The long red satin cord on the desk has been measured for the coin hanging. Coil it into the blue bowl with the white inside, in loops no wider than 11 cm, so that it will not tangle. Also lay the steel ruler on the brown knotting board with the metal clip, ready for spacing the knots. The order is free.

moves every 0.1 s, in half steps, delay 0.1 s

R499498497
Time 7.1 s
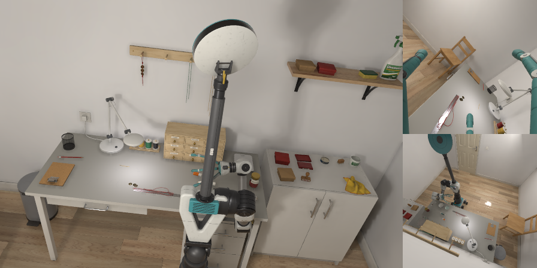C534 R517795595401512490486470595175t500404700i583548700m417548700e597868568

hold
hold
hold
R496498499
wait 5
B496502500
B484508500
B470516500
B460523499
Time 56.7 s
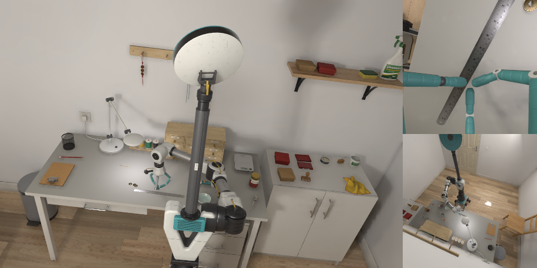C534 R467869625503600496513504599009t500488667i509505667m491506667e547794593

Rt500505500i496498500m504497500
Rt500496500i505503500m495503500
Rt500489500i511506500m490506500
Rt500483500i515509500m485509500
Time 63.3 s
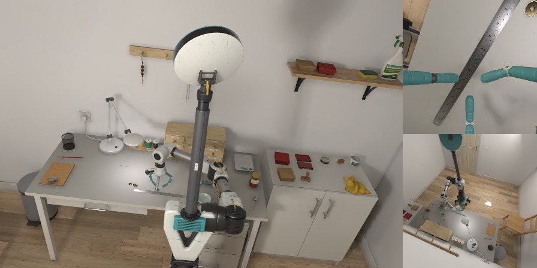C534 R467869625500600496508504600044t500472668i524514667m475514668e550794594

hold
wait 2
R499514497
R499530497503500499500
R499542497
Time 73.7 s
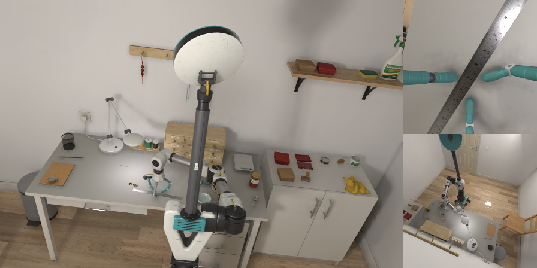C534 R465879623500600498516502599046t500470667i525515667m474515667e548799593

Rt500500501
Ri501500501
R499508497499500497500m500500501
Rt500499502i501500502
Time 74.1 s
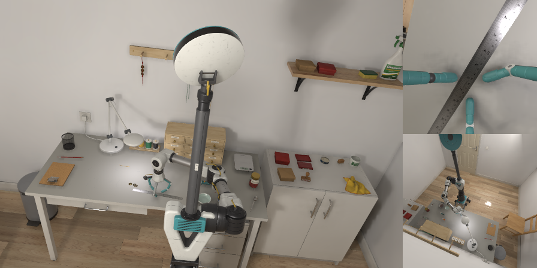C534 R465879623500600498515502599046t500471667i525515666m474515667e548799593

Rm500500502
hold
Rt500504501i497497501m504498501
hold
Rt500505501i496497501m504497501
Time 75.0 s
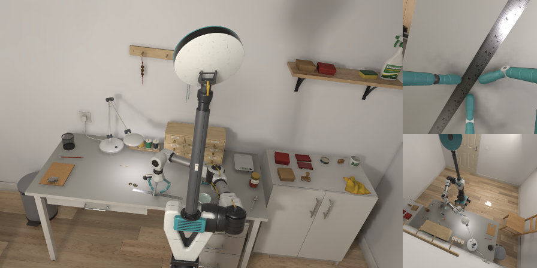C534 R465879622500600497515503599031t500478667i519511667m481511667e548799593

Rt500504501i496498501m504498501
Rt500500501i496498501m504498501
Ri500499500m500499500
R501510503t500502499i498498499m502498499
Rt500503499
Rm502498499
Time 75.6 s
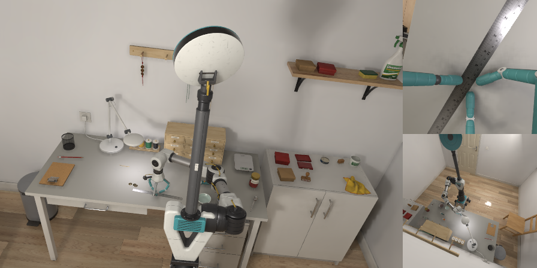C534 R465879622500600497515503599024t500480666i515510667m485509667e548799593

hold
Ri499498500
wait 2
R502502501
R502494501
R502488501
R500480500
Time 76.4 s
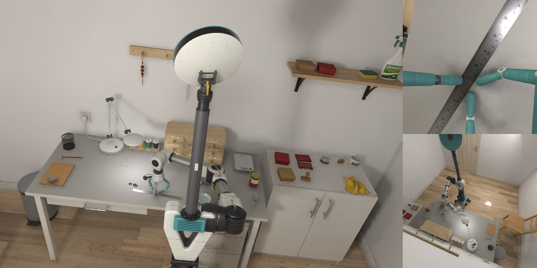C534 R465879623501600497515503599024t500480667i515509667m486509667e548799593

R499474497
R499472497
R500468496502500501500
R498462495
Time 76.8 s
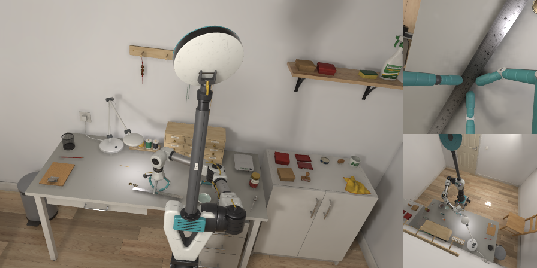C534 R465875623501600498516502599024t500480667i515509667m486509667e548797593

R498458489504500500500
R498456482507500498500
R498458476509500499500
R497460475511500500500
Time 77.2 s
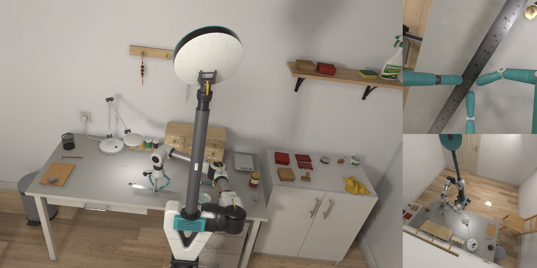C534 R465868621501600501515499599024t500480667i515509667m486509667e550793594

R498468478509500499500
R497476480507500498500
hold
R498492493
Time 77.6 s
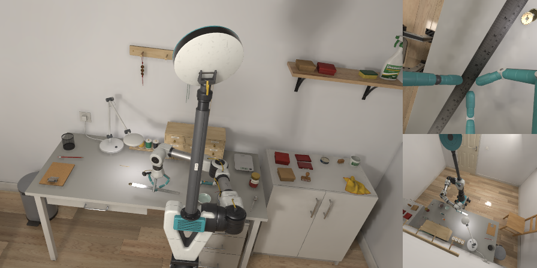C534 R465863618501600506515494599024t500480667i515509667m486509667e551789594

hold
hold
B500501500
Rm500499500 B501506500
B501513500
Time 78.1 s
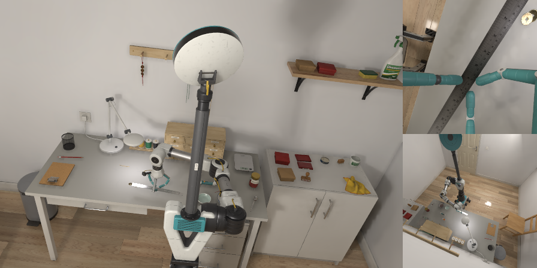C534 R465863618501600506515494599024t500480667i515509667m486509667e551789594

R494500498500500500500 B502520500
B502526501
B503532501
B503537500
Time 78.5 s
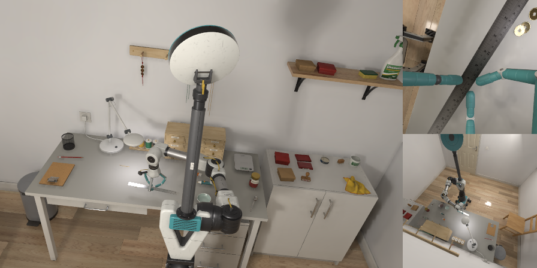C534 R457863618501600506515494599024t500480667i515509667m486509667e543789595

B504543500
B505548501
B505553501
B505557501
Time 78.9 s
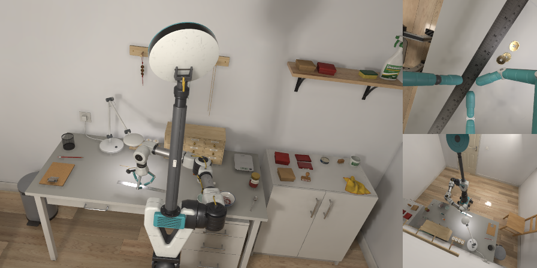C534 R438863620501600506515494599024t500480667i515509667m486509667e524789597

B506560501
B506564501
B506567501
B506569501
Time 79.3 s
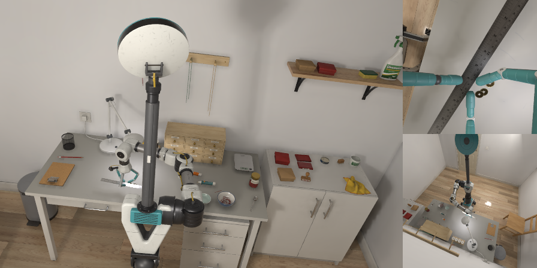C534 R412863623501600506515494599024t500480667i515509667m486509667e497789600

B507571502
B507572502
B507572501
B506572501
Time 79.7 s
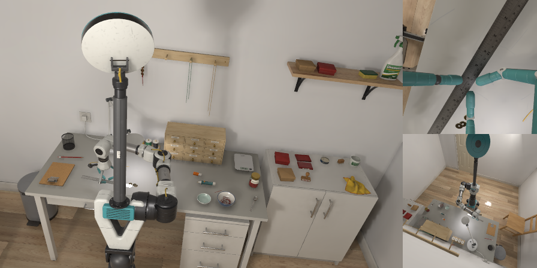C534 R380863626501600506514494599024t500480667i515509667m486509667e466789604

B506571501
B506570501
B507568501
B506565501
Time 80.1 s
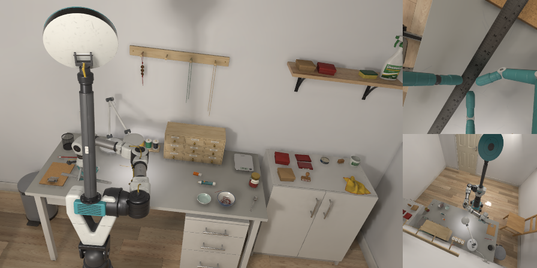C534 R348863629501600506514494599024t500480667i515509667m486509667e435789607

B506562501
B505558501
B505554501
B504550501
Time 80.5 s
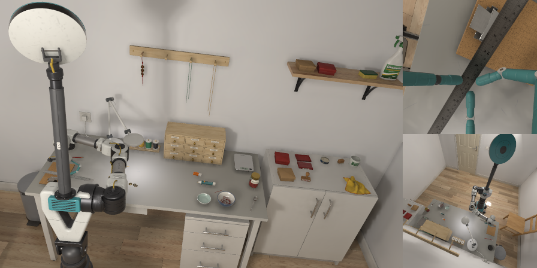C534 R324863632501600506514494599024t500480667i515509667m486509667e408789610

B504545501
B504539501
B504534501
B503528500
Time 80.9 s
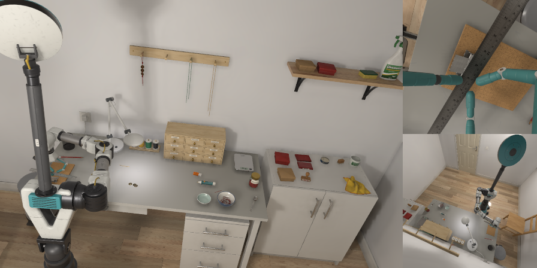C534 R300863634501600506514494599024t500480667i515509667m486509667e387789612

B502521500
B501515501
B500508501
hold
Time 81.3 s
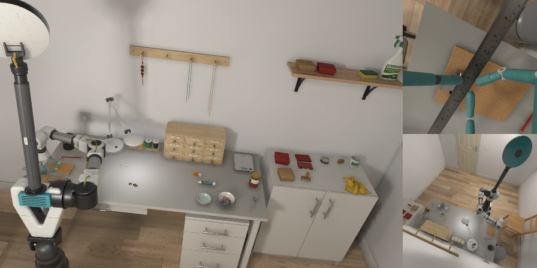C534 R289863634501600506513494599024t500480667i515509667m486509667e377789613

hold
hold
hold
hold
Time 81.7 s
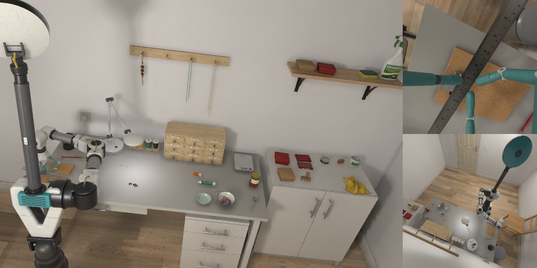C534 R290863634501600506513494599024t500480667i515509667m486509667e377789613

R504500512498498499500
R509500527
R517502547496494500500
R522504562494492500500
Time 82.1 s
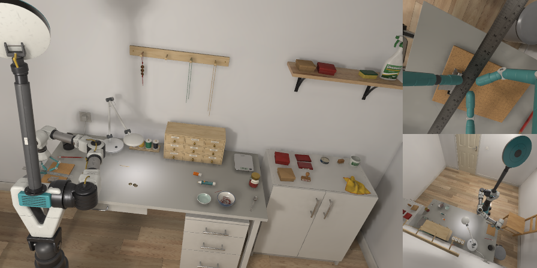C534 R290863636501600505513494599024t500480667i515509667m486509667e377789613

R527506576492490499500
R528508583492490499500
R527516576494490500500
R525526565496492500500
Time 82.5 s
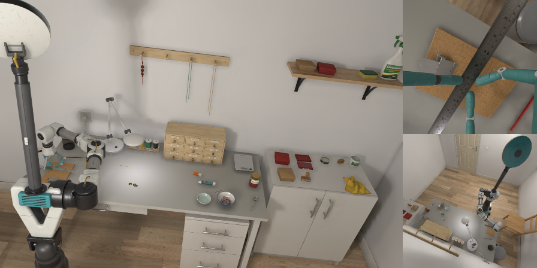C534 R294864648501600501507499600024t500480667i515509667m486509667e376790613

R517538545
R509544527
R503542510500498500500
R499534502
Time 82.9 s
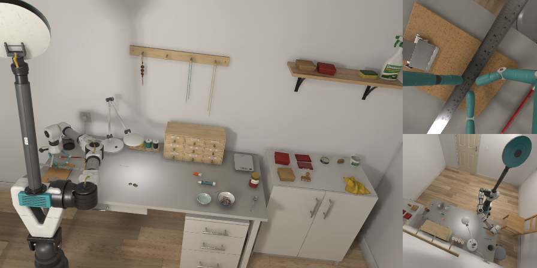C534 R298870658501600498504502600024t500480667i515510667m486510667e374793612

R498526499
R499522497
R499514497
hold
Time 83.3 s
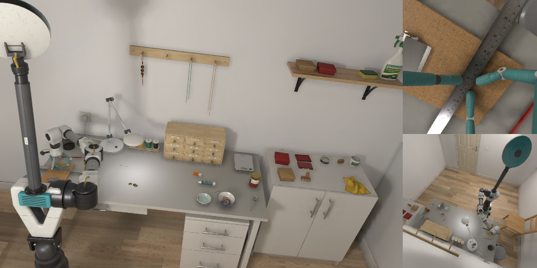C534 R298876658501600498503502600024t500480667i515510667m486510667e373795612

hold
Rt500502499i500499500
Rt500501500m500499500
Rt500499500i501500500m499500500
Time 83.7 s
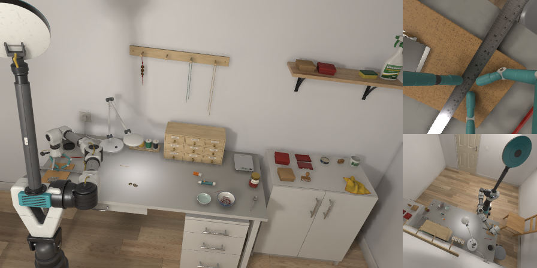C534 R298877658501600498503502600024t500480667i515510667m486510667e373796612

Rt500498500i501501500m499501500
Rt500497500i502501500m498501500
Rt500497500i503502500m497502500
Rt500493501i508504501m492504501
Rt500490501i511506500m489505500
Rt500490502i511505501m489505501
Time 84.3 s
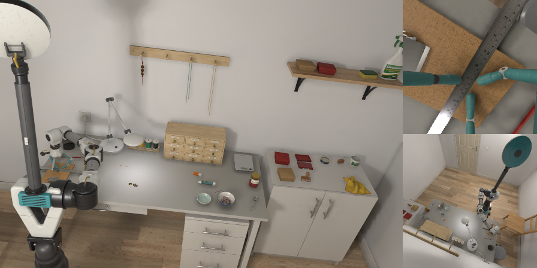C534 R298877658501600498503502600029t500477666i517511667m483511667e373796612

Rt500492501i508504501m492504500
R499496497i505502501
R499480497t500500499i499499500m501499500
R499460497t500505498i493496498m508495498
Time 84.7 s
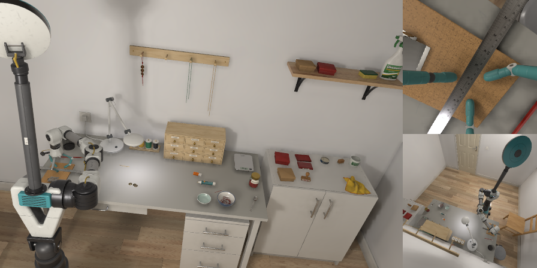C534 R298877658501600498503502600051t500470667i528516667m471517667e373796612

R500440494502500501500t500508496i488493496m512493496
R506432485506500502500t500508497i490494496m511494496
R518428468514500508500t500497502i503502502m497502502
R532426450522500515500t500494504i507504504m493504504
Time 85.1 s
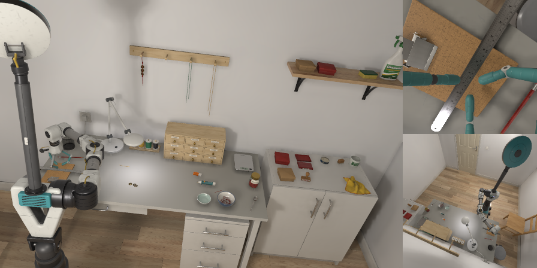C534 R298869658500600499503501600030t500477664i518510664m482510664e376792613

R542424433531500520500
R549424420534500523500
R551428416536500524500
R547432420532500523500
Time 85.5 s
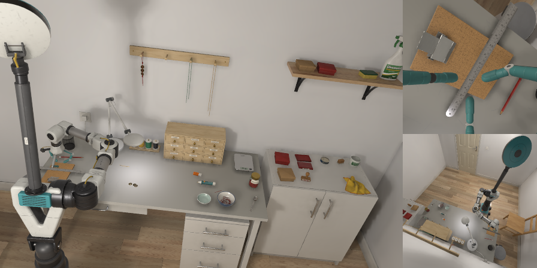C534 R303858651492599513504487599044t500471668i525514667m475514667e398786614

R536444432527500519500
R525458450521500512500
R514476469
hold
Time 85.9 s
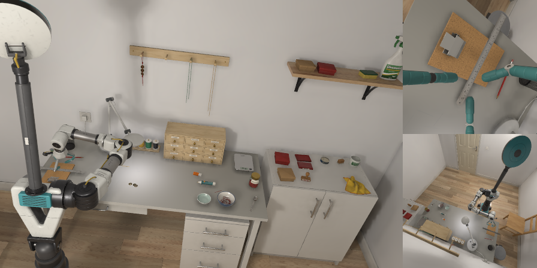C534 R311845639478591534508467594044t500471668i525514668m475514668e416781611

R500496494500498500500
R499498497
hold
R498498499500500500500
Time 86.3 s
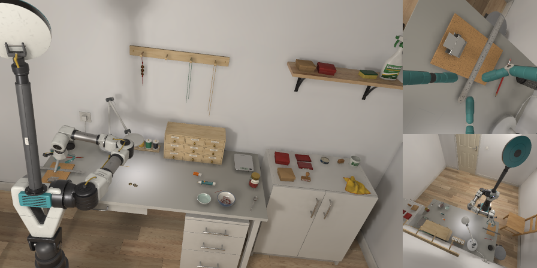C534 R312844637477591536507465593044t500471668i525514668m475514668e417780611

hold
hold
hold
hold
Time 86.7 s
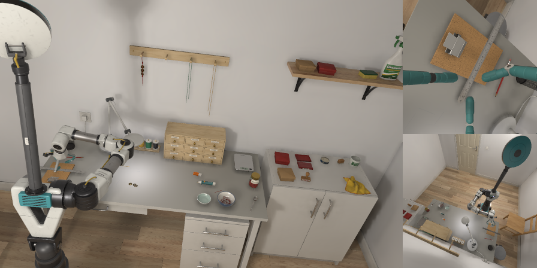C534 R312844637477591535507465594044t500471668i525514668m475514668e417780611

hold
hold
hold
hold
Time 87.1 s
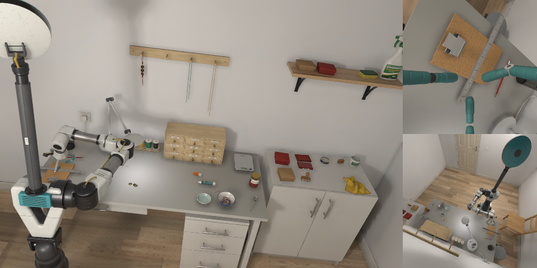C534 R312844637477591535507465594044t500471668i525514668m475514668e417780611

done
